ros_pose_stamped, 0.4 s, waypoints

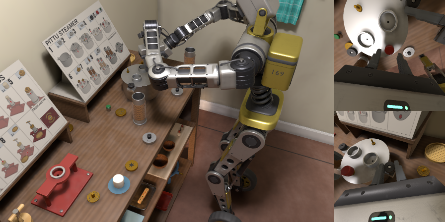R 556 -40 123, 62 53 -57, 65 -76 1, 28. L 486 65 161, 0 1 -100, -70 -72 0, 44. Base. Camera -80 1208 1051, 29 -68 -68, -92 -40 1
right_pose: {position: {x: 0.5559, y: -0.0399, z: 0.1234}, orientation: {x: -0.830, y: -0.311, z: -0.435, w: 0.158}}
right_gripper: {position: 0.0276}
left_pose: {position: {x: 0.4858, y: 0.0650, z: 0.1607}, orientation: {x: -0.927, y: 0.376, z: 0.002, w: 0.002}}
left_gripper: {position: 0.0445}
base: {forward: 0.0000, left: 0.0000, turn_left: 0.000}

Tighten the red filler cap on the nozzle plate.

right_pose: {position: {x: 0.5558, y: -0.0398, z: 0.1234}, orientation: {x: -0.830, y: -0.312, z: -0.434, w: 0.159}}
right_gripper: {position: 0.0213}
left_pose: {position: {x: 0.4855, y: 0.0658, z: 0.1519}, orientation: {x: -0.927, y: 0.375, z: 0.001, w: 0.002}}
